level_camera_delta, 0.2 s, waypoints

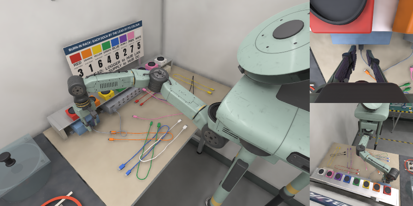R -330 676 585, -1 100 0, 65 0 76, 28. Base. Camera 1582, 0 67 74, 100 1 0

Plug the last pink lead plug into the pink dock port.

R523477509500496500500 B500500500
